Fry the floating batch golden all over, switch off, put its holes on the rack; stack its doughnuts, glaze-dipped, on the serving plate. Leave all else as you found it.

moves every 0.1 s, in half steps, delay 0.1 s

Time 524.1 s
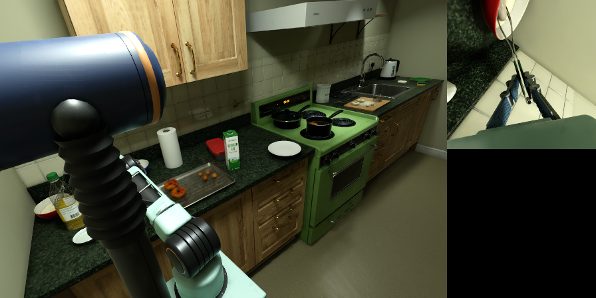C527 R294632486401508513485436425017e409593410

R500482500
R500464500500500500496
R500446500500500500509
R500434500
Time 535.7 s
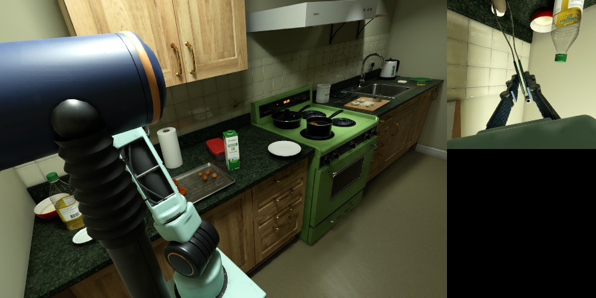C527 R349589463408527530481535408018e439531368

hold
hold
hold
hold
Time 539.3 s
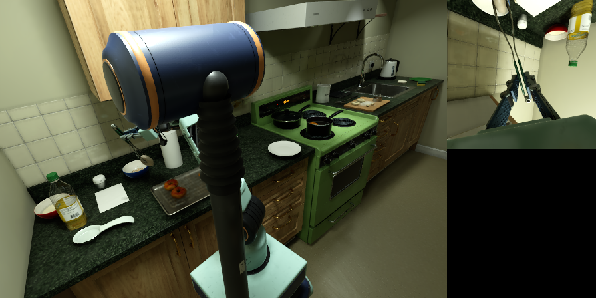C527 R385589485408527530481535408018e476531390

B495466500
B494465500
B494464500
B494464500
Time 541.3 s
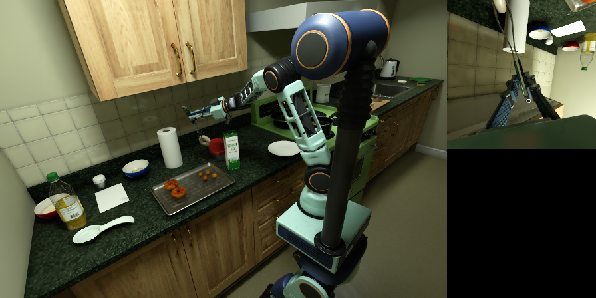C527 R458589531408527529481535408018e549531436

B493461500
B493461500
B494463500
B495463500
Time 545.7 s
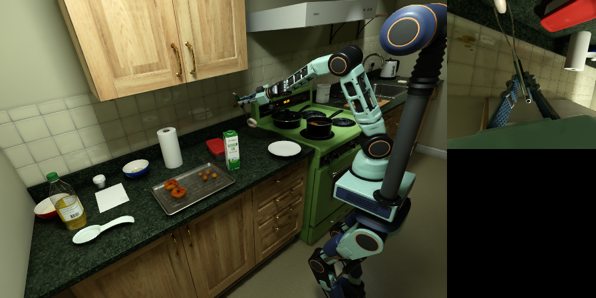C527 R521591583427533560455544422018e612531472

R504494509502524492500e465510460
R505496507503518495500e458516457
R503496505503516495500e449524453
R504494503501514494500e442530447
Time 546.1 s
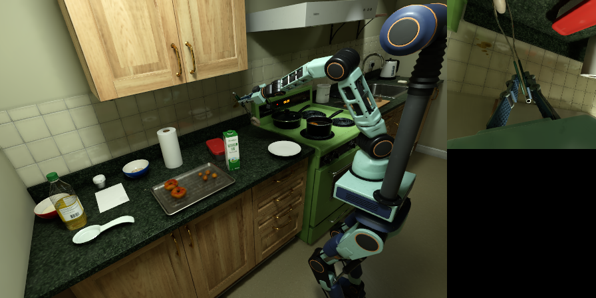C527 R522590585439536571446547430018e604534463

R504492499501514494500e446532448
R509492498501518494500e469520461
R511492498501522494500e510494490
R511492498501518496500e539474518
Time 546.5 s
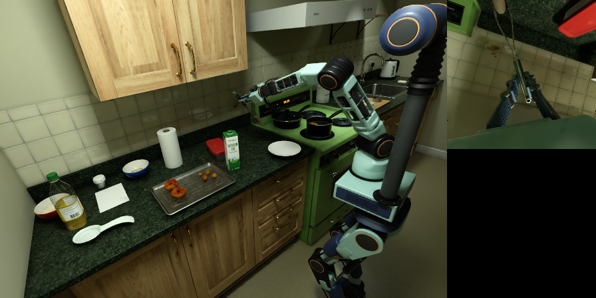C527 R524589584451538578440550438018e599538455

R510492500501512496500e548470533
R507490497501508496500e548474535
R508490491501510496500e541480529
R513488488499516496500e531486519
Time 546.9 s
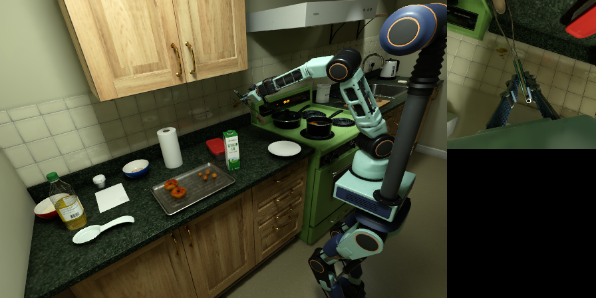C527 R526587584459538583436552444018e608532462

R517486485499520494500e519492508
R520488482500520492500e510496502
R520486482499520494500e505498497
R518490483499518494500e501500496
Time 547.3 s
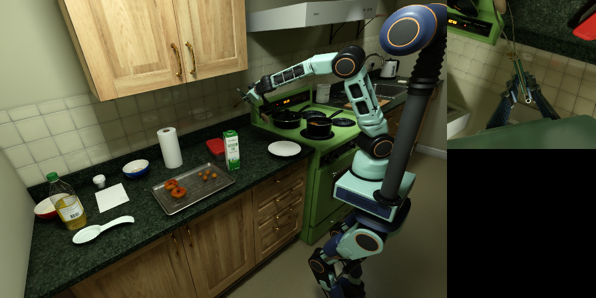C527 R530584580474541588430555454018e611531462

R513490484499514494500
R511492486499512496500
R508494489498508498500
hold
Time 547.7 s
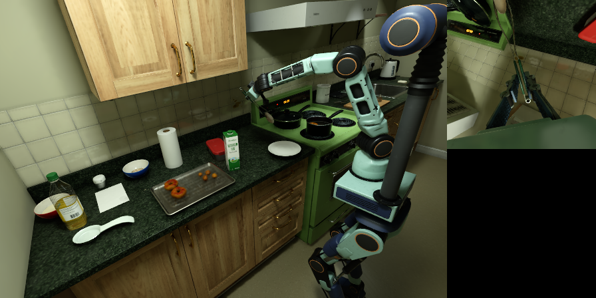C527 R533582577483542589428557460018e611531462

hold
hold
hold
R506514481507498497500
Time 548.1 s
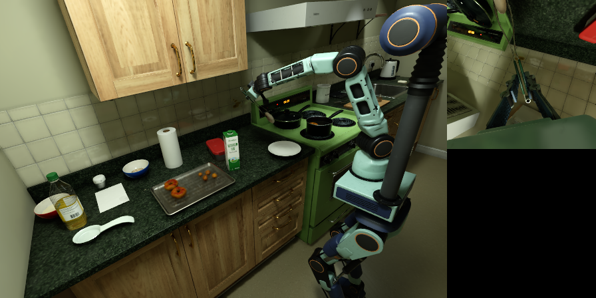C527 R533582577483542589428557460018e611531462

R512532460511496496500
R515548438516494493500
R515562428519494488500
R510570424521494486500
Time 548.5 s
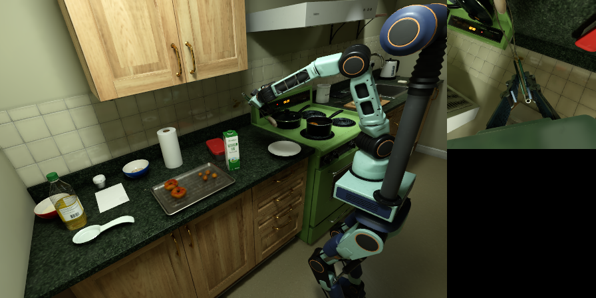C527 R536592565481533593433565463018e613530455

R506572422519492488500
R510570420519488490500
R517566420518484492500
R521564419518480493500
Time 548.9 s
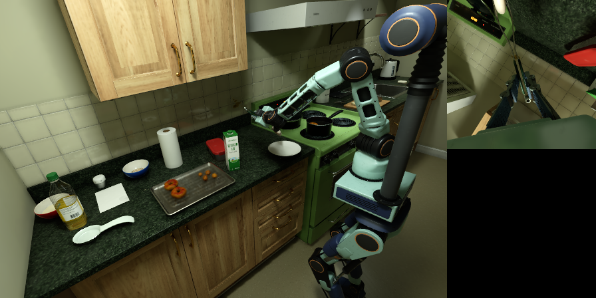C527 R538608547474520595442575468018e609532447

R524558423515478497500
R523546439512480500500
R519532457508484500500
R510516480504492499500
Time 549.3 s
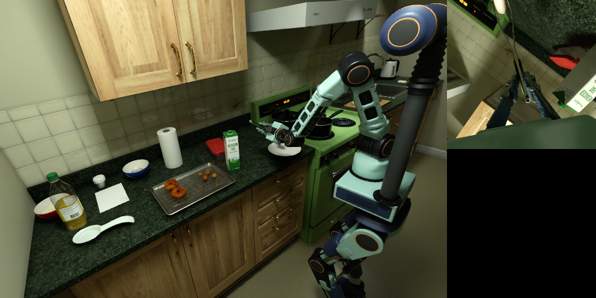C527 R543618533460511591448579467018e606534442

R503504495
hold
hold
hold
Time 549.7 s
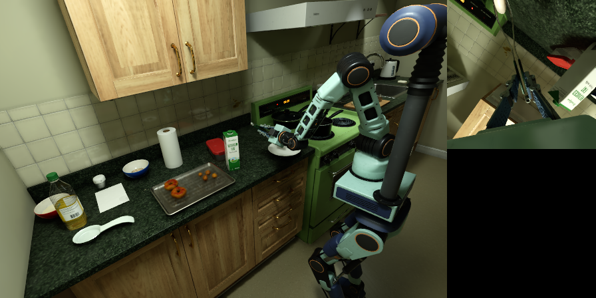C527 R543619533459511591448579467018e606535442

hold
hold
R502498502
hold
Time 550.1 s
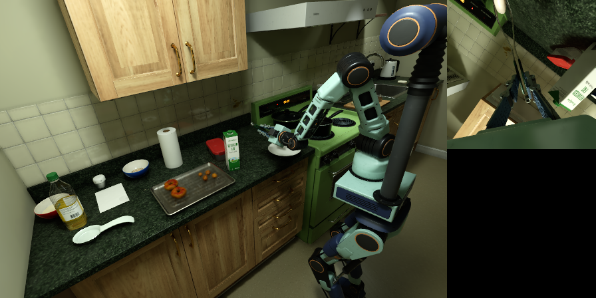C527 R544618533459511591448579467018e606534442

hold
hold
R519510506e493504494
R534522511
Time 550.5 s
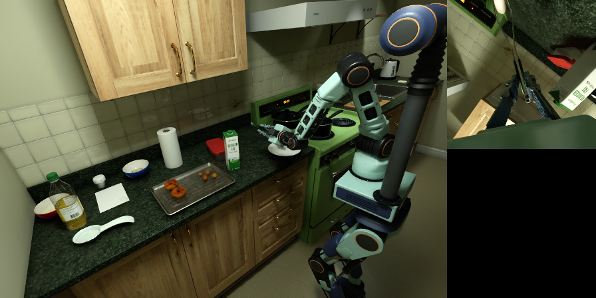C527 R545619534459511591448579467018e606535442

R527538508
R511550504
R502548500
R500534500
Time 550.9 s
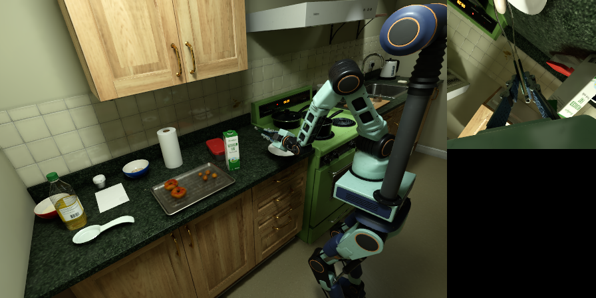C527 R549629535459510591448579468018e596541440

R500516500
R500504500500500500510
hold
hold
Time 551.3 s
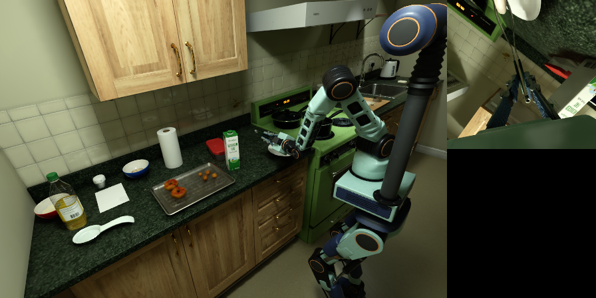C527 R549631535459510591448579467027e594543440

hold
R498502500
R489506496
R475510493
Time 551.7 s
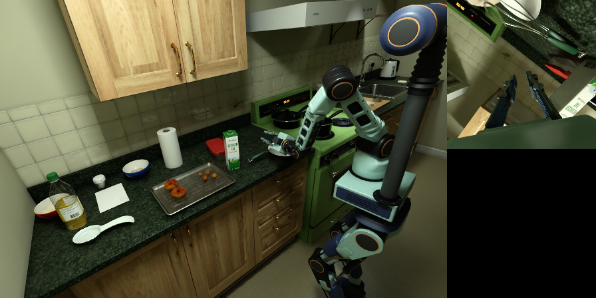C527 R548631535459510591448579468028e593544439

R468510489
R464506486
R461494480
R462480478
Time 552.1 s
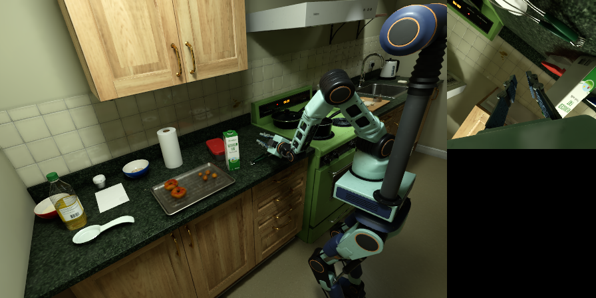C527 R540632531459510591448579468028e591546437

R467458481
R474442486
R485444493
R491458496
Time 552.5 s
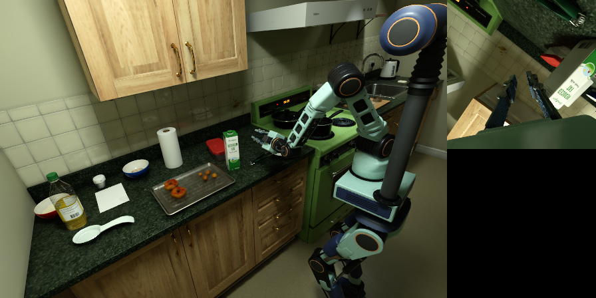C527 R534622528460511591448579467028e600539438

R495476497
hold
hold
hold
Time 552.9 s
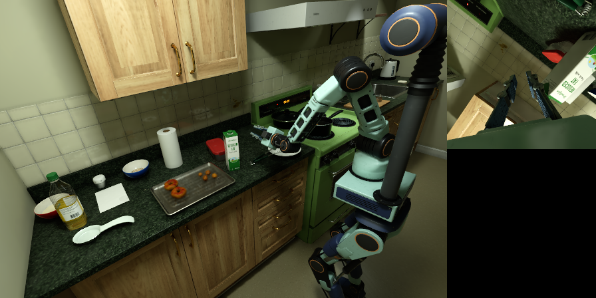C527 R534618528459511591448579467028e603537439

R502500502500500502500
R505498505497504505500
R510498512494508511500
R514496519492514521500e494504499
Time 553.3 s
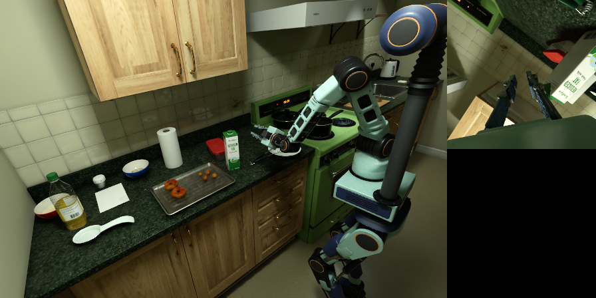C527 R535618529462511592444576467028e603537440

R523496527490520531500
R530496533486526538500
R539496539482530545500
R546498542482536556500
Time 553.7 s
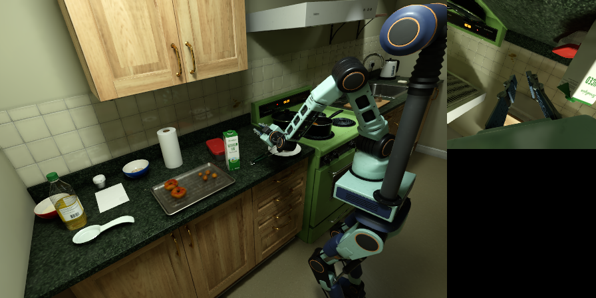C527 R541617536476512596420553473028e602537441

R554500544483542564500
R558504543483548572500
R563510540484552578500
R566516534487558583500
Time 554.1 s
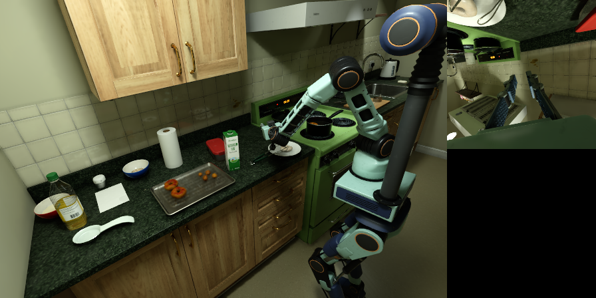C527 R554618546502520598400500502028e600537446

R568522528492562588500
R565528520495568591500e495500532
R561532511499572594500e499498536
R554536503503578595500e499498535
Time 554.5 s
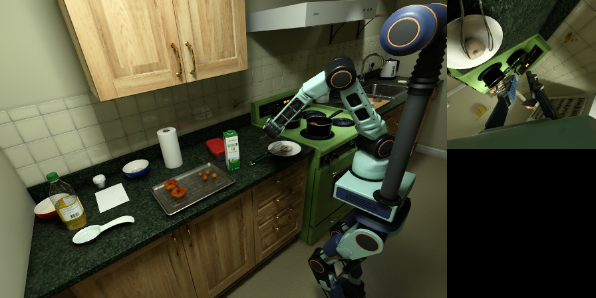C527 R568624550531537588435440548028e599538452

R544540495505582595500e499500535
R531542486507586591500e501500535
R520540482508590588500e501500535
R506538479509594584500e503500535
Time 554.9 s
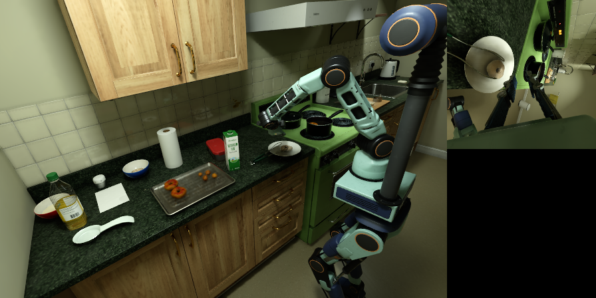C527 R576633548547562564525422557028e599538460

R493536476510596578500e503500535
R479530475510594571500e505500534
R466524477507594567500e508498532
R459516481504592560500e508498530
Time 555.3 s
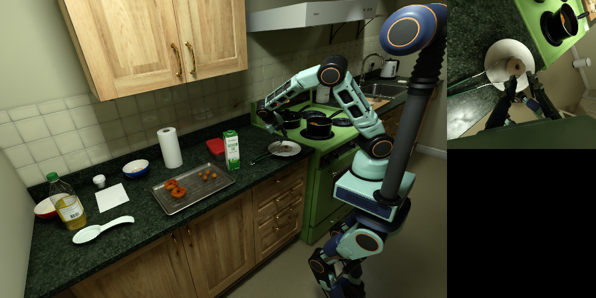C527 R572640543541584535588454508028e599538467

R452508484501590553500e508500528
R448500487500586549500e511500527
R446494493497578544500e511498525
R447488497494572540500e510498522
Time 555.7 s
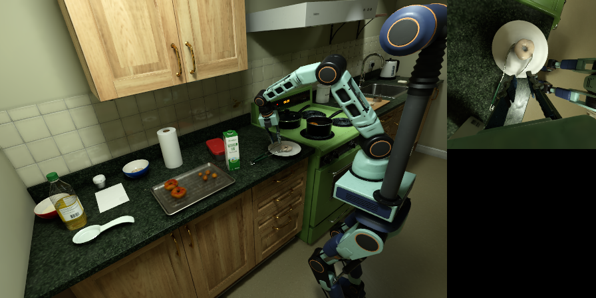C527 R560640540522597513585487448028e601538473

R449486500493566533500e508498520
R454484503494556527500e509500516
R460482504493548523500e509500514
R467482503492540521500
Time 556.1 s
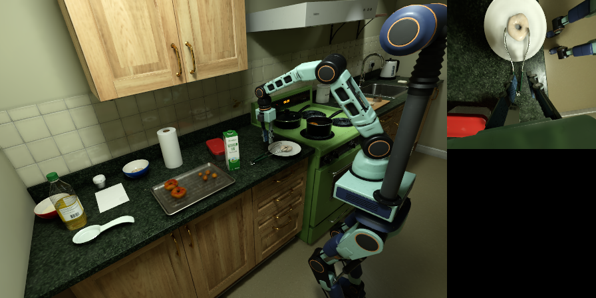C527 R550636541504600502555499417028e603538477

R473486503493530515500
R483492503496520509500
R489496502499510506500
hold
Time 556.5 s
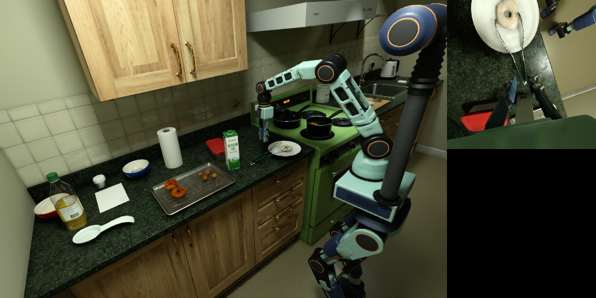C527 R546634541496600498540500409028e603538478

R500498500
R500500500500500500500
hold
hold
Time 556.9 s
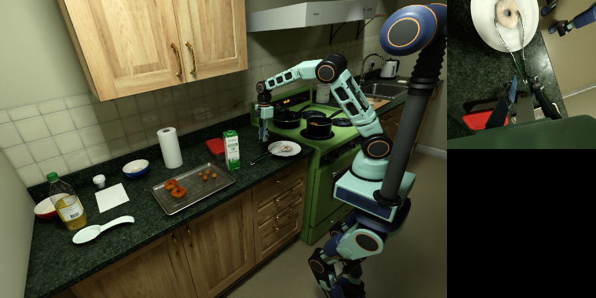C527 R546634541495600498540500408028e603538478

hold
R496518497500500502520
R491540496497500505500
R483564492496500507500
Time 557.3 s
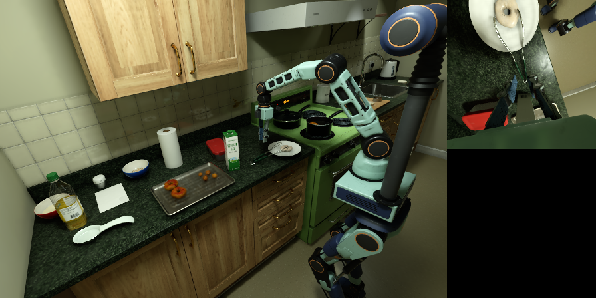C527 R545638541493600497540500408036e602539479

R481576494496500509500
R481578492496500509500
R483574492496500509500
R491564496
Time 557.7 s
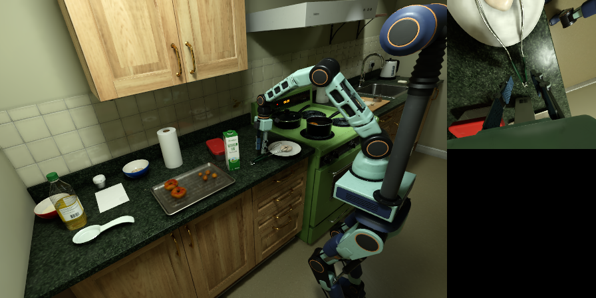C527 R541655539487599494540499409048e598543483

R496552499
R498544500
R498534500
R502518500
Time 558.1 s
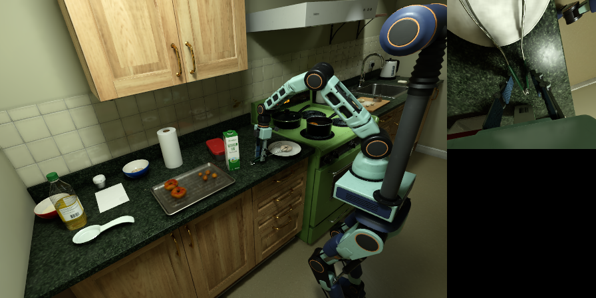C527 R540665539486599493540499409048e595547486

hold
R500498500
R498500500500500502483
hold
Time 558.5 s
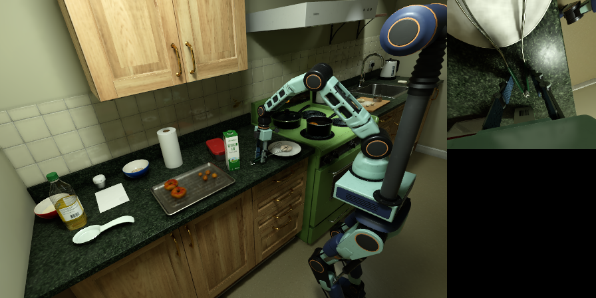C527 R540666539486599493540500409048e595547486

hold
hold
hold
hold
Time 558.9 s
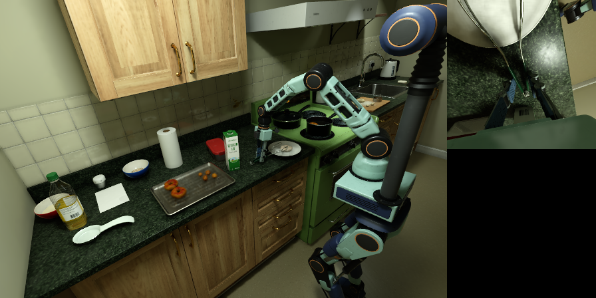C527 R540666539485599493540500409031e595547486

hold
R493500496
R485500493
R479500492
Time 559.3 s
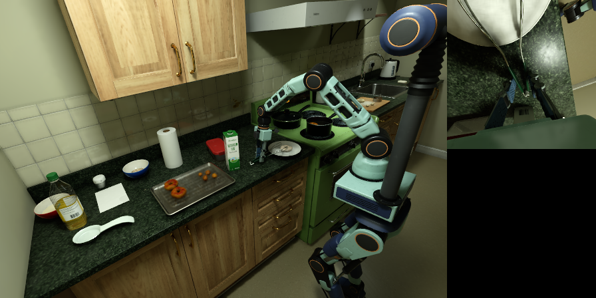C527 R538666538485599493540500409031e594547486

R479500492
R481500492
R485500493
R491498496
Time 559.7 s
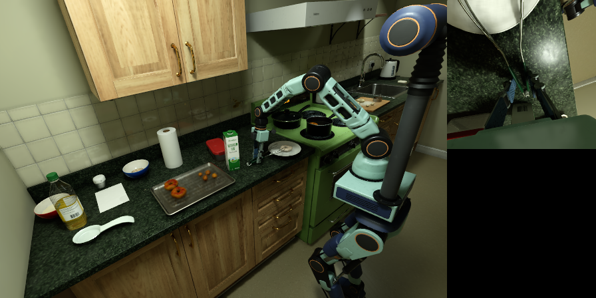C527 R534666536486599493540500409031e592548485

hold
hold
R500500500
R500500500500500500490
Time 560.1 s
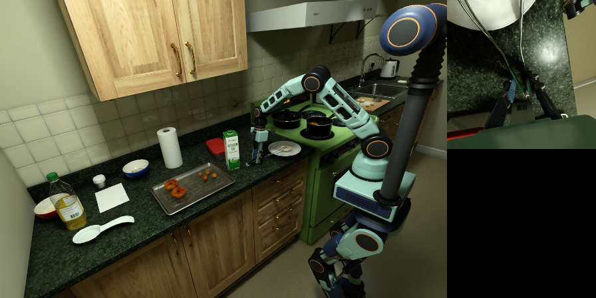C527 R534666536485599493540500409031e592548485

R500500500500500500490
R500500500500500500490
R500500500500500500490
hold
